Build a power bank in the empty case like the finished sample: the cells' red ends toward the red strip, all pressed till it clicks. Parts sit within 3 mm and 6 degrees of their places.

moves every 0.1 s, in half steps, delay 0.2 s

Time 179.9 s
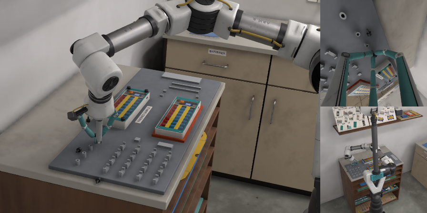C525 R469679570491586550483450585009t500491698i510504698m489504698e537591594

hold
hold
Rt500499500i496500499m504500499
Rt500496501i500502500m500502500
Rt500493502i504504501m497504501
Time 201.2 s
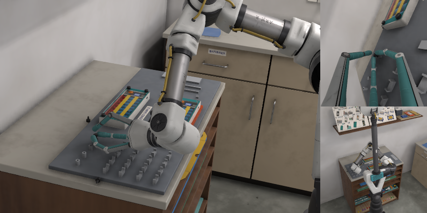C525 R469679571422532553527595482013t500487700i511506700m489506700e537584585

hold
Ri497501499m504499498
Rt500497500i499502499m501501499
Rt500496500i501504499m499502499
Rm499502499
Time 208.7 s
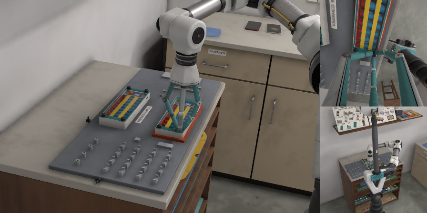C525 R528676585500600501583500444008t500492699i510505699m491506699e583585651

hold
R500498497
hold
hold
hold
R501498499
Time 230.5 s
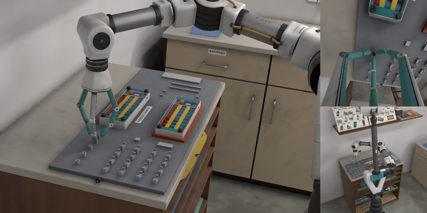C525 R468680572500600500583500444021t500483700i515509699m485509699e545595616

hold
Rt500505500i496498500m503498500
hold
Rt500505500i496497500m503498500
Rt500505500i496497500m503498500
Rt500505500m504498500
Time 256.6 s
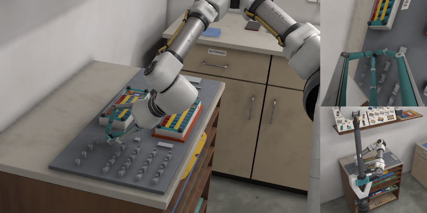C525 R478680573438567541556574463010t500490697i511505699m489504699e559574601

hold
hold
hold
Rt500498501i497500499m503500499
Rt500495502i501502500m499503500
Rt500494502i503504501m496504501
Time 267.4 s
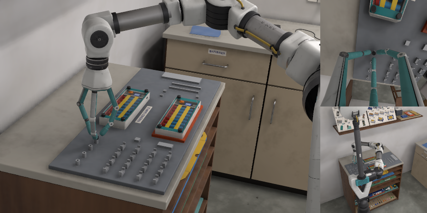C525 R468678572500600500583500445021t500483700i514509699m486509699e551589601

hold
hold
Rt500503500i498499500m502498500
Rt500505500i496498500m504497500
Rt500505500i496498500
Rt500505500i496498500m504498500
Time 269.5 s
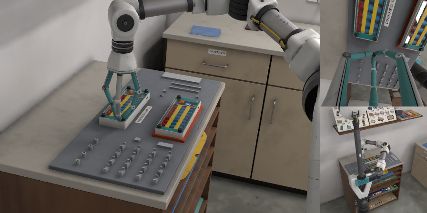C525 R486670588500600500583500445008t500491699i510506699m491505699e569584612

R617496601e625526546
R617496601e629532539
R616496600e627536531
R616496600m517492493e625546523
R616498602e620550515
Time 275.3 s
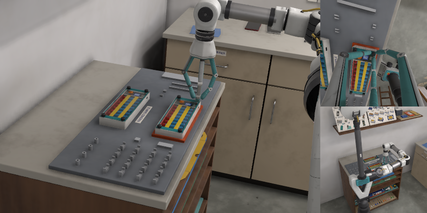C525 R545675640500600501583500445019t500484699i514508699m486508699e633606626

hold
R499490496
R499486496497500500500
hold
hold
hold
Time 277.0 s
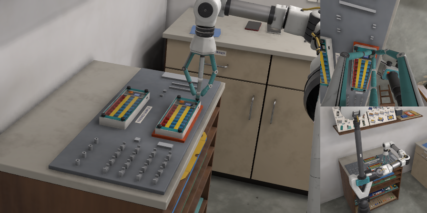C525 R544672640500600499583499445014t500487699i512507699m488507699e633606626

Rt500505500i497498500m503498500
Rt500505500i497498500m504498500
Rt500504500i497498500m504498500
Ri497498500m504497500
R503500497503500500500i496498500m504497500
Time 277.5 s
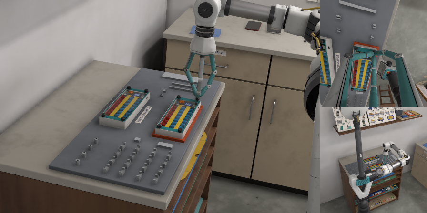C525 R544672640500600499583499445001t500495700i507504699m494504700e633606626

R503506497i496498500
R504510499i499499499m502498499
R503512497t500507497i494496497m507495496
R503510497t500507498
R504510499t500509496i491495496m511493495
Rt500509497
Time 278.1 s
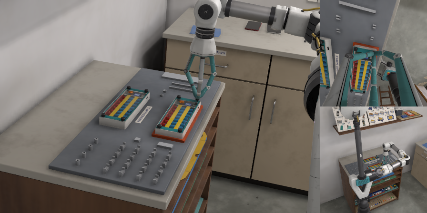C525 R545673640500600500583500445000t500495700i506503699m495504700e633606626

hold
hold
R504518499
R506524497
R506524497
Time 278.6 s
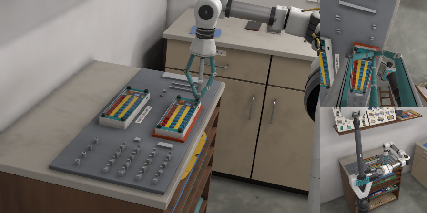C525 R545674640499600501583501445000t500495699i506503699m495504700e633606626

hold
R504506499
R503498500
R501496499
hold
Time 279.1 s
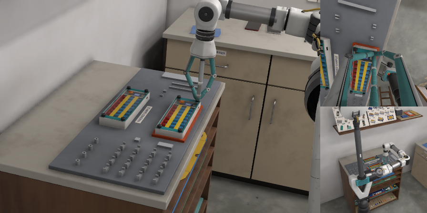C525 R545675640499600501583501445000t500496699i505503699m495505700e633606626

hold
R503480497t500507497i492495497m510493496
R503458497t500495500i503501500m498500499
R501420496t500471502i524513502m476512501
R501392496t500457501i537521501m462521501
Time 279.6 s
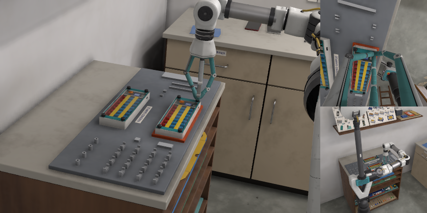C525 R545674640500600500583500445000t500496699i505504699m496504700e633606626

R501376496t500463499i532519500m467519500
R501376496t500482498i517510499
R501396496
R501424496e484472498
R501456496
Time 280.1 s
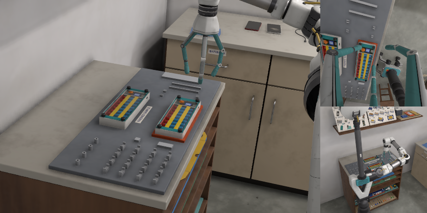C525 R545653640500600500583500445087t500449700i543525700m457525700e631602626

hold
hold
hold
hold
hold
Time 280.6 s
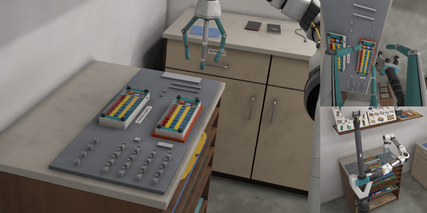C525 R545643640500600500583500445090t500449699i544526700m456526700e629598626

hold
hold
hold
hold
hold
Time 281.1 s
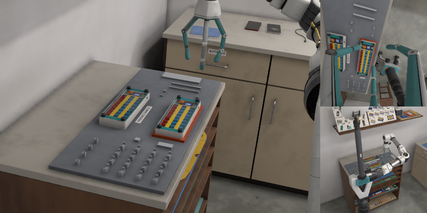C525 R545643640500600500583500445090t500449699i544526700m456526700e628598626

hold
hold
hold
hold
hold
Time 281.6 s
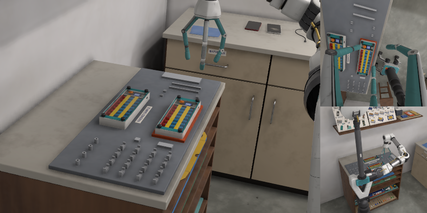C525 R545643640500600500583500445090t500449699i544526700m456526700e628598626

done
